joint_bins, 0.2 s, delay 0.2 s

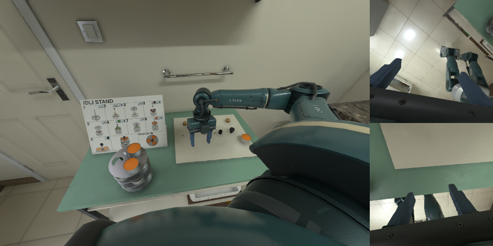R joints 73 72 -83 115 -90 88 63, 357 -311 163, -16 7 -99, -34 -94 -1, 65. L joints 22 135 0 107 138 -100 12, 277 401 502, 0 0 -100, 0 -100 0, 110. Torso joints 419. Base. Head -34 41. Camera 99 -47 595, 62 -42 -66, -56 -83 0

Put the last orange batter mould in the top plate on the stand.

119 146 127 110 131 118 97 151 128 128 128 128 128 128 128 255 128 128 128 128 128 128
